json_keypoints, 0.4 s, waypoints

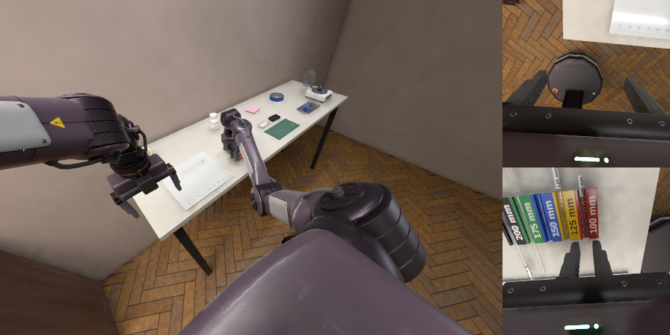R 591 -437 32, 0 0 -100, -100 1 0, 17. L 475 -66 196, 0 0 -100, 0 -100 0, 110. Camera 113 -61 588, 48 -50 -72, -72 -70 0
{"right": {"points": [591.1, -436.9, 151.6, 609.7, -436.7, 31.6, 572.3, -436.5, 31.6]}, "left": {"points": [475.0, -66.4, 316.4, 474.7, -131.1, 196.2, 474.8, -1.1, 196.5]}}

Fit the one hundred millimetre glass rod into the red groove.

{"right": {"points": [604.8, -441.3, 215.8, 639.9, -441.9, 95.8, 569.5, -441.7, 95.8]}, "left": {"points": [474.7, -66.1, 316.5, 474.6, -131.0, 196.5, 474.6, -1.0, 196.6]}}
